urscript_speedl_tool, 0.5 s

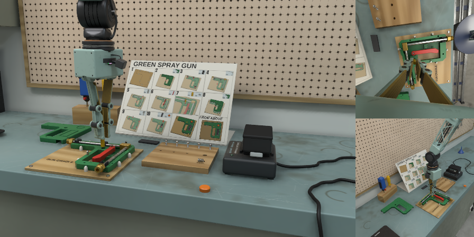R -224 269 934, 0 100 0, -52 0 -86, 10. Camera 349, 0 24 97, 100 -1 0

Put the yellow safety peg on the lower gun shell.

speedl(in_tool([0.000, -0.002, 0.017, 0.00, 0.00, 0.00]), a=5)
rq_move(255)
